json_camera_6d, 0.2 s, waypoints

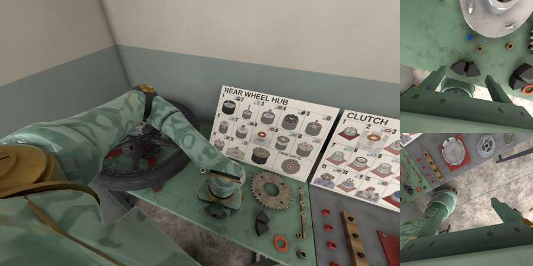R 531 242 25, 0 70 71, 82 41 -40, 110. L 54 243 488, -1 71 70, 96 21 -19, 92. Base. Head 35 45. Camera 570, 0 -71 -71
{"right": {"position": [0.531, 0.242, 0.025], "rotation": [0.573, -0.587, 0.572, 0.820, 0.407, -0.403], "gripper": 0.110}, "left": {"position": [0.054, 0.243, 0.488], "rotation": [0.283, -0.673, 0.683, 0.959, 0.206, -0.195], "gripper": 0.092}, "base": [0.000, 0.000, 0.000], "head": [0.610, 0.785]}

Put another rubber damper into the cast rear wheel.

{"right": {"position": [0.531, 0.241, 0.025], "rotation": [0.573, -0.580, 0.579, 0.819, 0.404, -0.406], "gripper": 0.110}, "left": {"position": [0.052, 0.254, 0.497], "rotation": [0.282, -0.674, 0.683, 0.959, 0.204, -0.194], "gripper": 0.092}, "base": [0.000, 0.000, -0.001], "head": [0.607, 0.786]}
